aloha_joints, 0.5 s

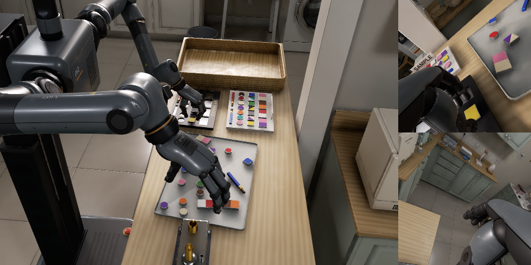R joints 40 123 -34 92 -71 63 -163, 503 -485 451, 0 0 -100, 94 -35 0, 96, tips 17 -13 122, 29 106 123, 6 107 125, -18 107 121. L joints 31 94 -82 129 1 -36 94, 435 288 44, -1 0 -100, -100 8 1, 32, tips 16 -22 123, 26 -72 125, 6 -71 125, -13 -40 66. Torso joints 696. Base. Camera 534 -1025 1033, -4 77 -63, 100 7 2
[0.539, 1.635, -1.436, 2.247, 0.017, -0.623, 1.648, 0.34, 0.016, -0.022, 0.123, 0.026, -0.072, 0.125, 0.006, -0.071, 0.125, -0.013, -0.040, 0.066, 0.705, 2.155, -0.594, 1.607, -1.233, 1.098, -2.837, 1.00, 0.017, -0.013, 0.122, 0.029, 0.106, 0.123, 0.006, 0.107, 0.125, -0.018, 0.107, 0.121, 0.696, 0.000, 0.000, 0.000]

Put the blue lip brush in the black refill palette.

[0.743, 1.381, -1.434, 2.284, 0.260, -1.033, 1.645, 0.19, 0.018, -0.032, 0.123, 0.025, -0.065, 0.125, 0.006, -0.064, 0.124, -0.013, -0.041, 0.064, 0.703, 2.151, -0.591, 1.605, -1.235, 1.099, -2.837, 1.00, 0.017, -0.013, 0.122, 0.029, 0.106, 0.124, 0.006, 0.107, 0.125, -0.018, 0.107, 0.121, 0.696, 0.000, 0.000, 0.000]
